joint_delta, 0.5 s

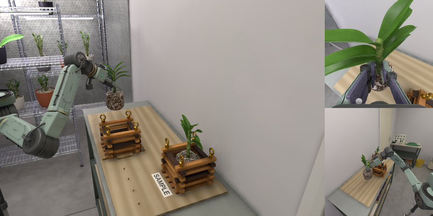R joints 80 86 -43 116 90 -84 19, 710 -152 1079, 76 22 -61, 27 -96 0, 14. Torso joints 557. Base. Camera 210 -1193 1454, 57 71 -41, 79 -62 2

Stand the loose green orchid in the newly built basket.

R555595519500425431697498 B500500500
